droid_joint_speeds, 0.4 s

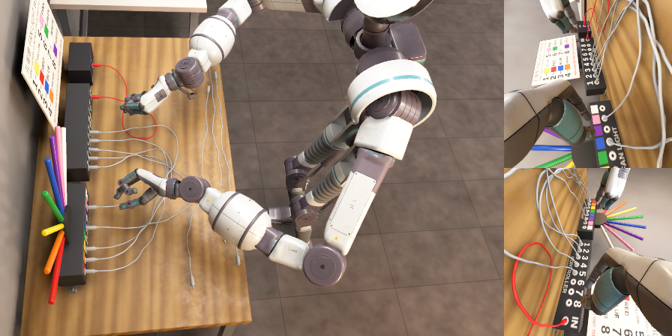R joints 57 45 -69 107 -8 -42 8, 771 -133 115, 80 -32 -51, 43 89 12, 7, tips 21 39 153, 24 77 155, 9 55 90. L joints 45 49 -52 104 -2 -30 -4, 788 245 110, 81 34 -48, -44 89 -12, 6, tips 21 -39 154, 24 -77 155, 8 -55 92. Torso joints 540. Base. Camera 694 1027 1608, -19 -50 -85, -98 13 15

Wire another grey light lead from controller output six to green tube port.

[-0.31, 0.18, 0.16, 0.44, -0.26, -0.73, 0.24, 0.94, 0.000, 0.000, 0.000, 0.000, 0.000, 0.000, 0.000, -0.001, 0.004, -0.44, -0.05, 0.29, 0.47, -0.51, -0.77, 0.26, 0.95, 0.000, 0.000, 0.000, 0.000, 0.000, 0.000, 0.000, 0.000, 0.000, 0.001, 0.000, 0.000, 0.000]
